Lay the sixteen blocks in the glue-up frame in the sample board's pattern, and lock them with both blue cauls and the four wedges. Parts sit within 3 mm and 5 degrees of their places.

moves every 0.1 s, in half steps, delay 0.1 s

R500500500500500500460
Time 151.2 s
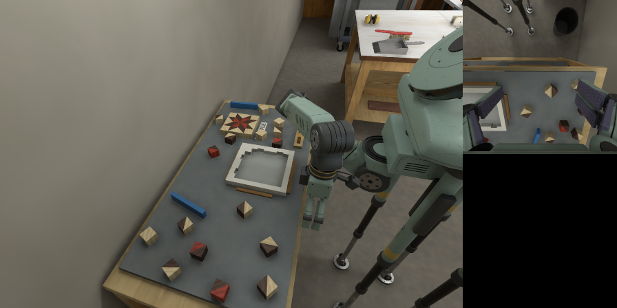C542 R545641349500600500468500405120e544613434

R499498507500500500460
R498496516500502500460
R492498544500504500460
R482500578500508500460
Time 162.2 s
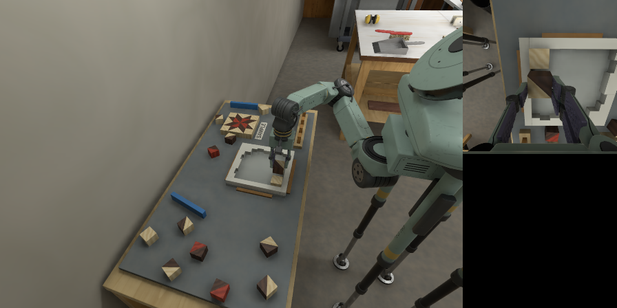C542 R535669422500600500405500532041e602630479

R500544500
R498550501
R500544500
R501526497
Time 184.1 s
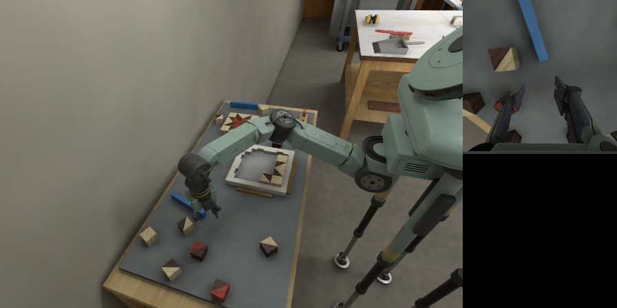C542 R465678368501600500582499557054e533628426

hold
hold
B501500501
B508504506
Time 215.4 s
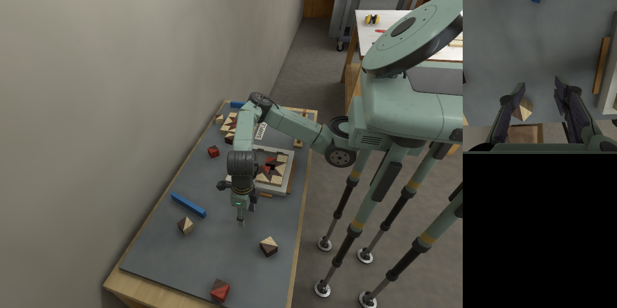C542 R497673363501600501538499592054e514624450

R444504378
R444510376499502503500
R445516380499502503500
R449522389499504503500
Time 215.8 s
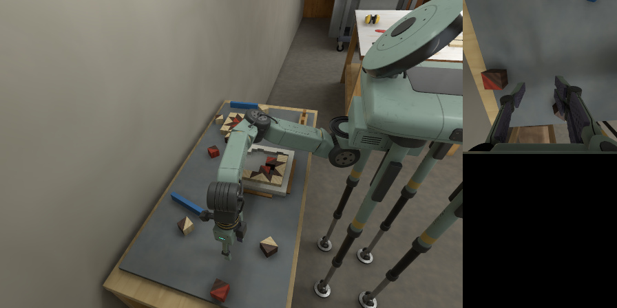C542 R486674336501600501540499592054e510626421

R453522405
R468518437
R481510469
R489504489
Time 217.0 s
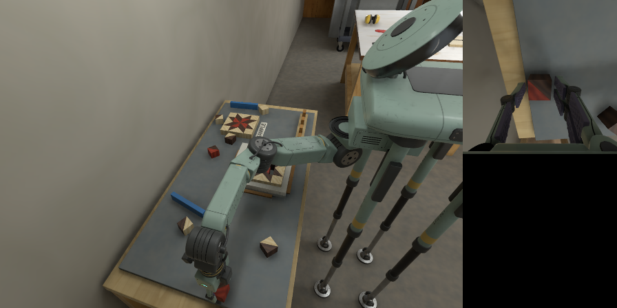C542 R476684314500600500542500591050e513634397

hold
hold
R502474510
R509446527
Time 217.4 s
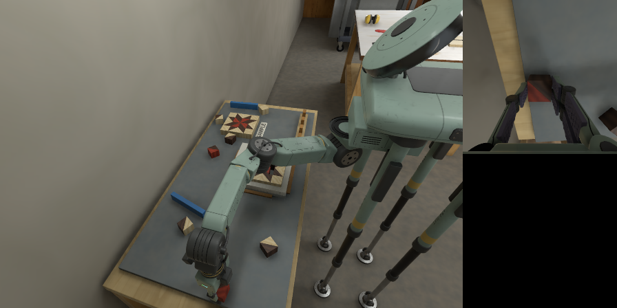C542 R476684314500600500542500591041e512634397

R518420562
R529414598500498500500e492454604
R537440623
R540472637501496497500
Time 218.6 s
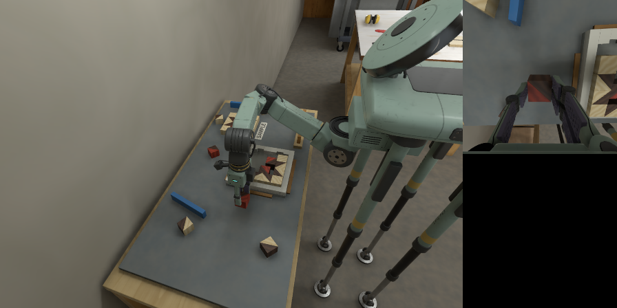C542 R497666385499600499537501593041e524624470

R542504643501496497500
R543506638e609516600
R540510631501496497500e614512586
R535510613e607510567
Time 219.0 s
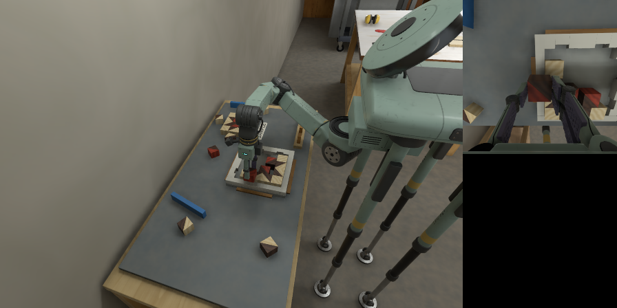C542 R505667415499600499534501594041e544629495

R523508579e581498541
R513504544e551488518
R505502517e521490504
hold
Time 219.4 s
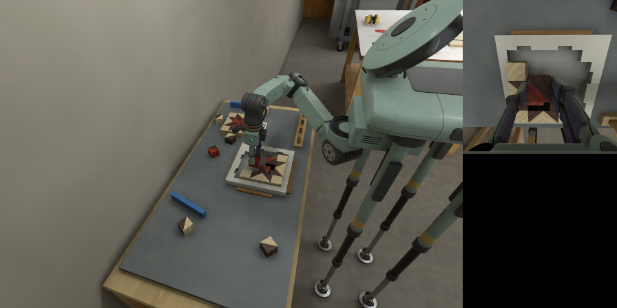C542 R511669432500600499533501594041e561630505

hold
hold
R500522500
R500544500500498500500
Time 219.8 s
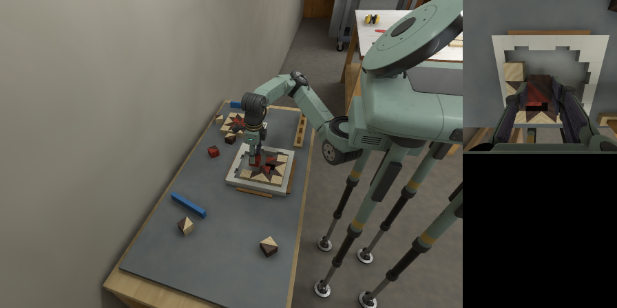C542 R511669433500600499533500594041e562629505

R498550501
R502542499
R511524496
R519512493
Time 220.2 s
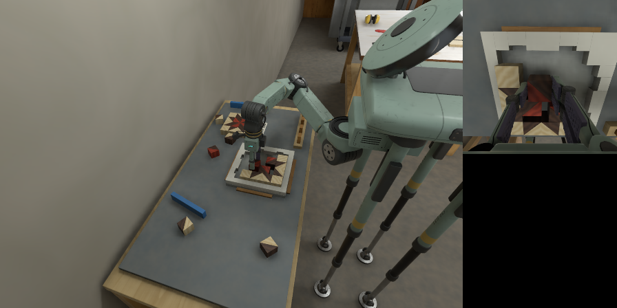C542 R511678433501600499532500595041e562633506

R519502494
R517502495
R511500496
R507500497
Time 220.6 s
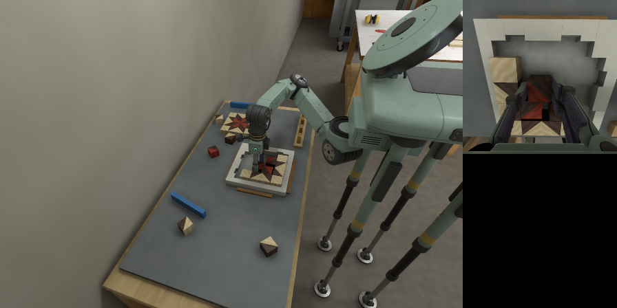C542 R515680432500600499532501595041e564633507

hold
R500502500500500500510
R500502500500500500505
hold
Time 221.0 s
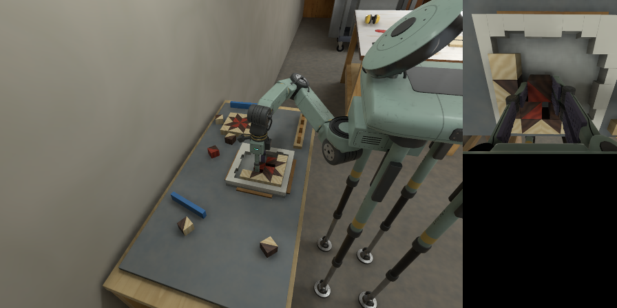C542 R515680432500600499532500595042e564633507

hold
hold
hold
R499476498
R499456492500498500508
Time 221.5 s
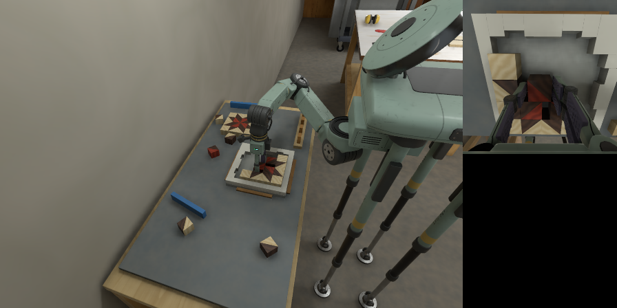C542 R516680432500600499532500595046e564633507

R500460468500492500500
R501480439500484500500
R501492400500472500500e414476448
R502498370500464500500e390474426
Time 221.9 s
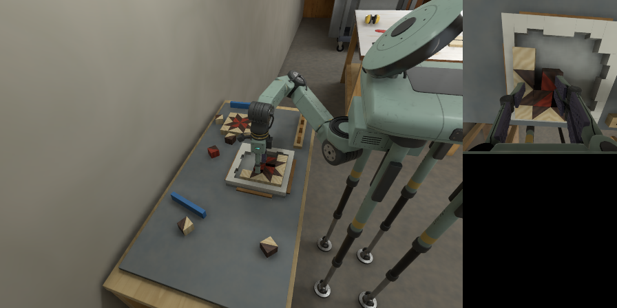C542 R516673423500600500524500597054e559628503

R500500356500460500500e385470406
R500500351500458500500e389472390
R501500353500458500500e382506379
R500502351498458501500e389520370
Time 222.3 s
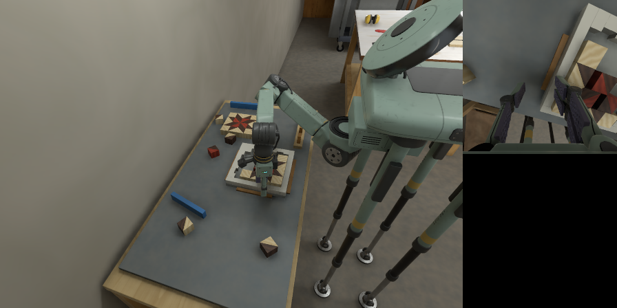C542 R516673392500600501495499600054e536622484

R501508353498460501500e411512365
R503514357498460501500e433504365
R500520362496462501500e448508370
R500524382496468501500e464514389
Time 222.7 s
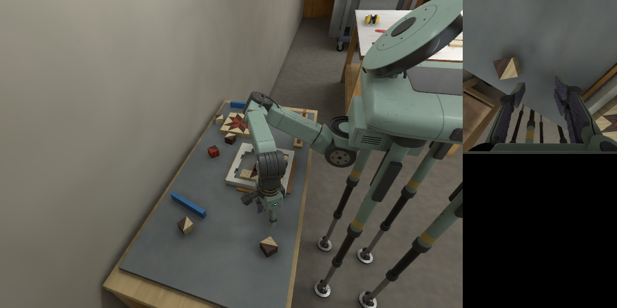C542 R517675361501600501465499594054e516624454

R500520420498478501500
R499512455498488501500
R498506484498494501500
hold
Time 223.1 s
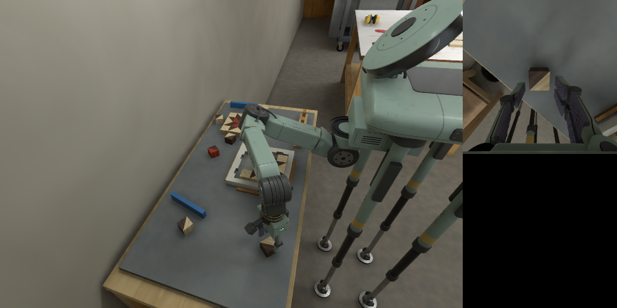C542 R517678346501600501452500588054e511626436

R498500501498500501500
hold
hold
hold
R500520500
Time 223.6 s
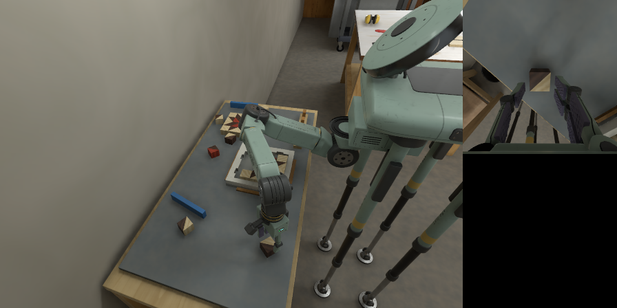C542 R517678346500600500452500588054e511627436

R500536500500500500496
R500534500
R502520499500500500479
hold
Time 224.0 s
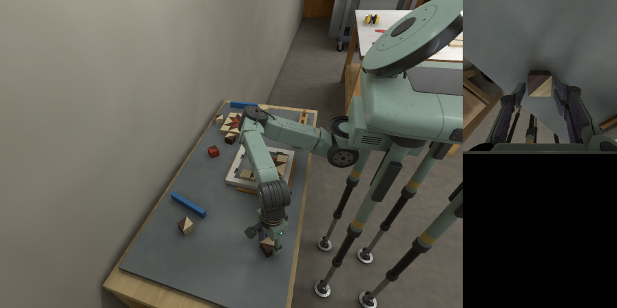C542 R517684346500600500452500588050e510629436

R500500500
hold
hold
hold
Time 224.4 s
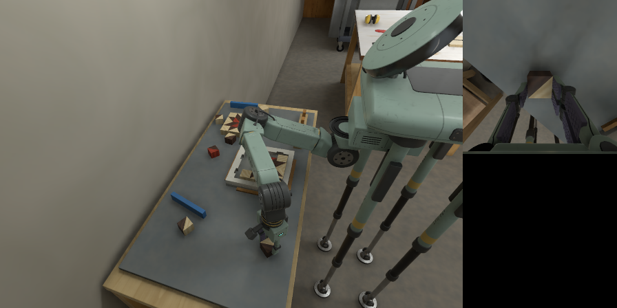C542 R517684346500600500452500588041e510629436

R497476510501498502500
R495450526501494502500
R490424560500486500500
R485420592499478498500
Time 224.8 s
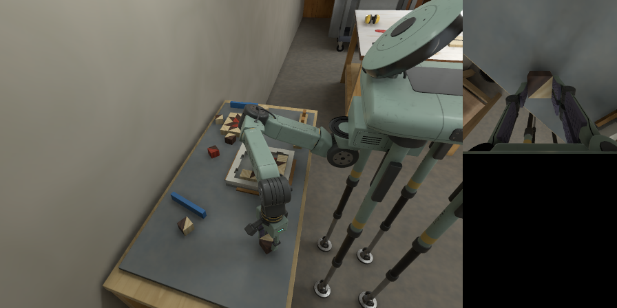C542 R517679348499600500450500587041e511627438

R480440620499472498500e528510607
R477472636502468499500e532530617
R476492643504466499500e545530622
R478498643504464499500e566510622
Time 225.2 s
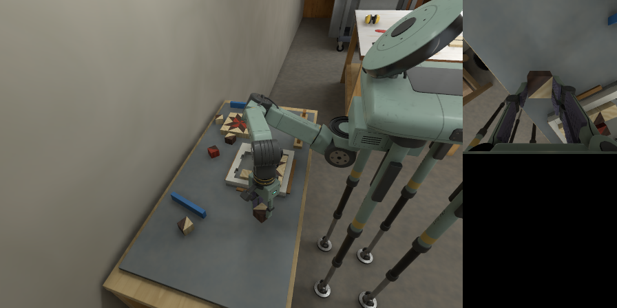C542 R513667372499600499435501576041e517628460

R478500643502464499500e585498621
R477502641502466499500e593496609
R477506641502466499500e595506597
R477508641502466499500e600506587
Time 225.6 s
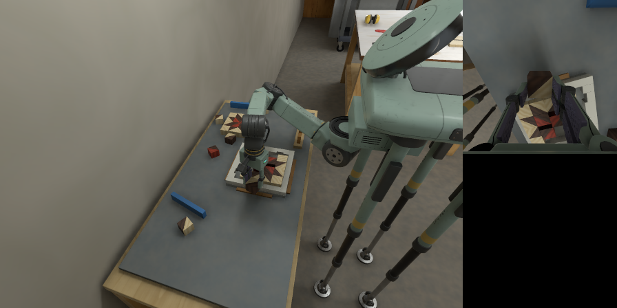C542 R508667397500600499420500559041e533630485

R480510627502468499500e596496567
R482510611503472501500e582494549
R488508576503482501500e551502529
R492504540500490500500e523508514
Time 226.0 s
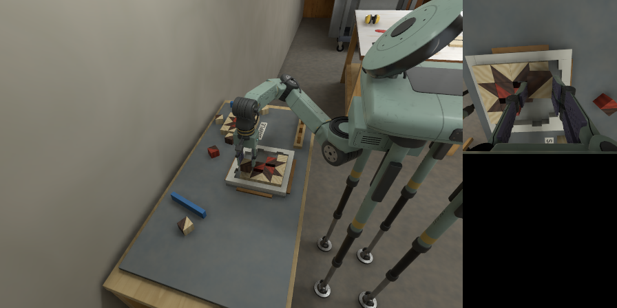C542 R503669428500600499407500536041e553630501

R497502514
hold
hold
hold
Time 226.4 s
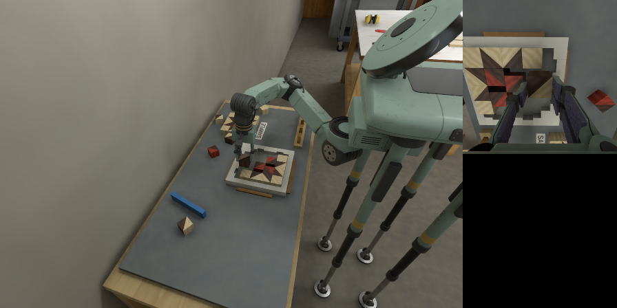C542 R502669434500600499405500532041e556631503

R499524498
R499546498502500499500
R500552500
R500542500
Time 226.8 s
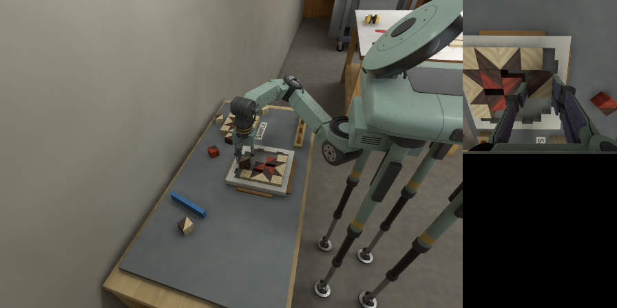C542 R502674433501600500405500532041e555633503

R501524497
R498512494
hold
R499502498500500500510
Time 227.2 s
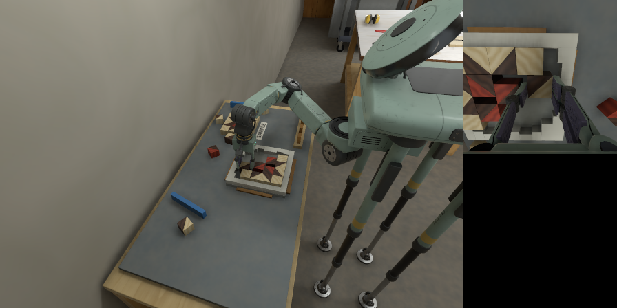C542 R502680433500600500405500532041e555636504

R500500500500500500505
hold
R500500500
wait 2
R500478500
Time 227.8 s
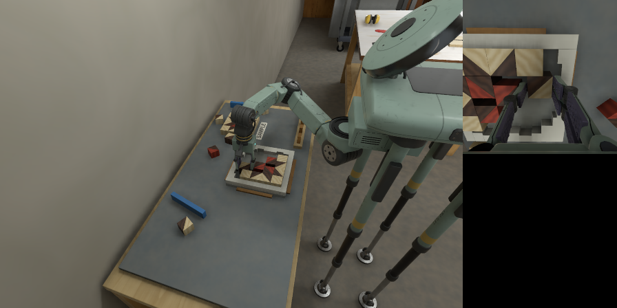C542 R501681433500600500405500532046e555636504

R498458501500500500508
R487460512501492502500
R472476526500482500500e506484498
R443490555500464500500e504492500
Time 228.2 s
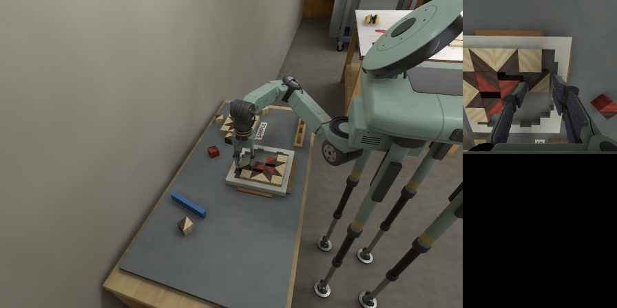C542 R500674434500600501405500530051e555633503

R416498579500446500500e499492498
R398502595500436500500e489498494
R390504602501430502500e472514490
R398514595501436502500e467516487
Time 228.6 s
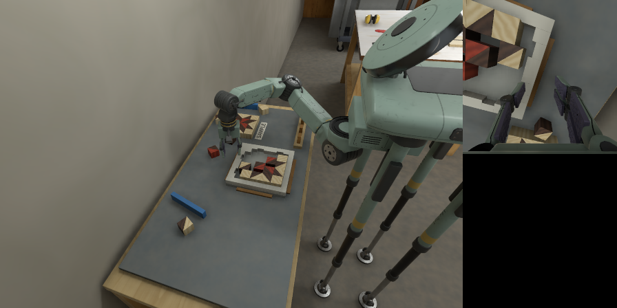C542 R484673449501600500400501495054e554632502

R411526585501444502500e470502484
R441526556503462503500e480502489
R469520530503478503500e490506496
R487510512
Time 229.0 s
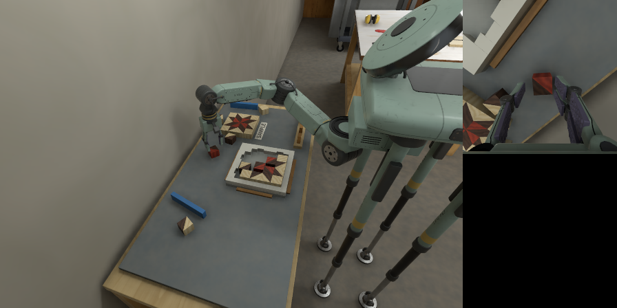C542 R466677466501600499410500457054e548634499

R496502501501498502500
R499500498
hold
R500504500
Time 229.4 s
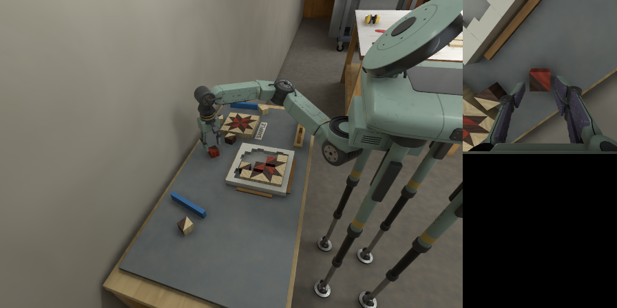C542 R464678467500600500412500453054e547635499

R500520500
R500534500500500500496
R500534500
R500522500500500500479
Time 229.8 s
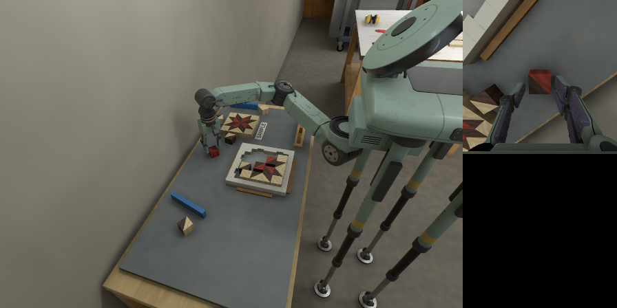C542 R464681467500600500412500453054e547636500

hold
R500500500
hold
R500498500
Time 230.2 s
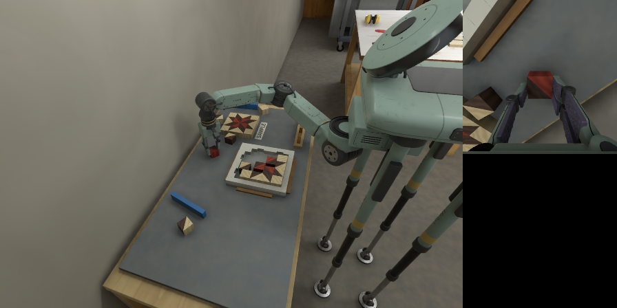C542 R464685467500600500412500453042e547638500

R500498500
hold
R502496499
R507478497500504500500
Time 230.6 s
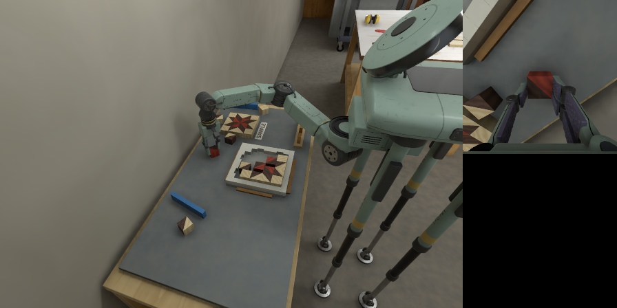C542 R464684467500600500412500453041e547638500

R520456490500510500500
R551430477500522500500
R582420463500536500500
R610436451500550500500
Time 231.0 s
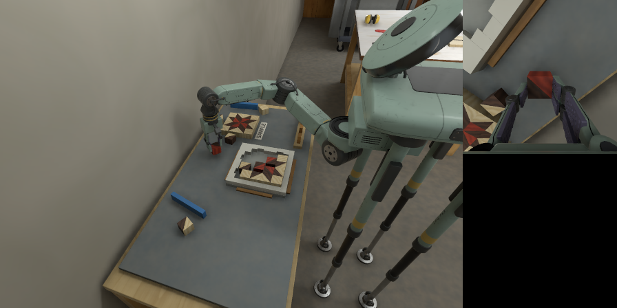C542 R469676464500600500408500460041e551633501

R622466444499556498500
R629490441499558496500
R626500443497558497500
R619508448497554497500e572484512
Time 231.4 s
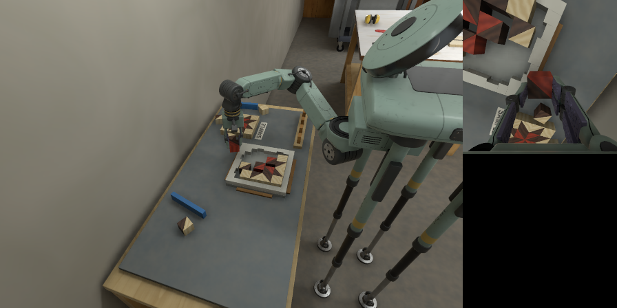C542 R490667455498600501400498492041e567624504

R601512455499546496500e548504513
R567512469499530496500e530508510
R534508484499516498500e515502505
R515504494e507500501
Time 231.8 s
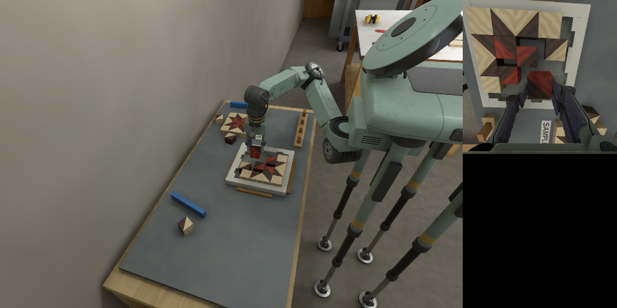C542 R515669445499600501404499529041e579622507

R504502499
hold
hold
R499522498
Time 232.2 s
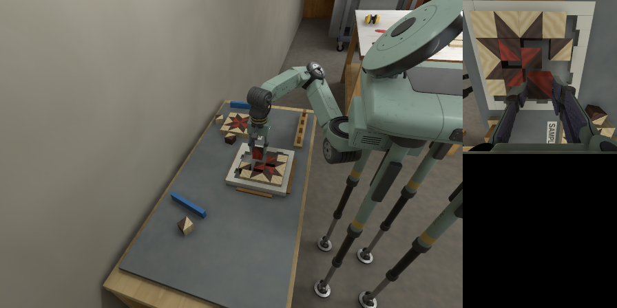C542 R516670444500600501405500532041e580622507

R499544498
R499550498
R499542498498502501500
R496526491
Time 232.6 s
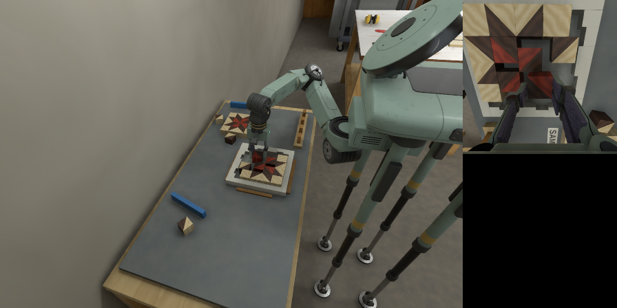C542 R516677444500600501405500532041e579625508

R493510483
R494502479
R495502483
R496502489
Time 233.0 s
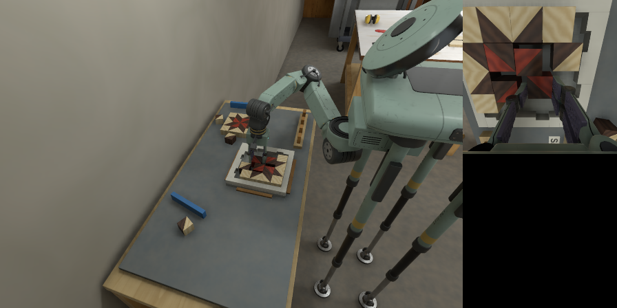C542 R515680441500600500406500533041e576625508

R498500494
hold
R499500498500500500510
R499500498500500500505
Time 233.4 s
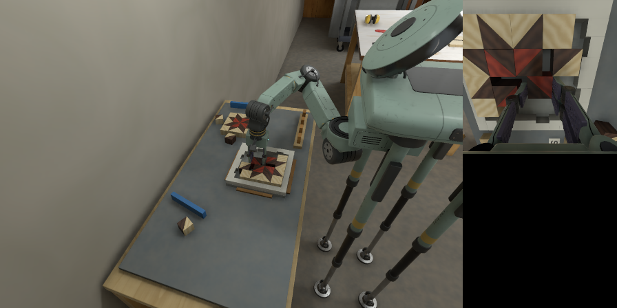C542 R515681439500600500406500533041e574625507

hold
hold
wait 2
R499476503
R497452508500500500508
